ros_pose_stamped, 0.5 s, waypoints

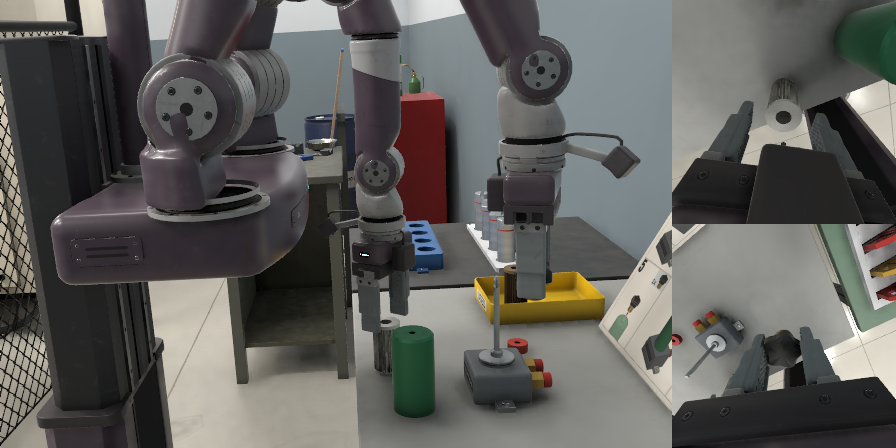R 405 -199 234, 1 0 -100, -34 -94 -1, 37. L 254 81 91, 0 0 -100, -58 -82 0, 68. Base. Camera 217 -948 496, -3 97 -24, 100 1 -6
right_pose: {position: {x: 0.4052, y: -0.1993, z: 0.2341}, orientation: {x: -0.985, y: 0.174, z: -0.007, w: 0.002}}
right_gripper: {position: 0.0366}
left_pose: {position: {x: 0.2543, y: 0.0815, z: 0.0913}, orientation: {x: -0.953, y: 0.303, z: 0.002, w: 0.000}}
left_gripper: {position: 0.0681}
base: {forward: 0.0000, left: 0.0000, turn_left: 0.000}

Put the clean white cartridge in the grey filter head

right_pose: {position: {x: 0.4056, y: -0.1992, z: 0.2341}, orientation: {x: -0.985, y: 0.174, z: -0.006, w: 0.002}}
right_gripper: {position: 0.0265}
left_pose: {position: {x: 0.2553, y: 0.0807, z: 0.0650}, orientation: {x: -0.952, y: 0.307, z: 0.002, w: 0.000}}
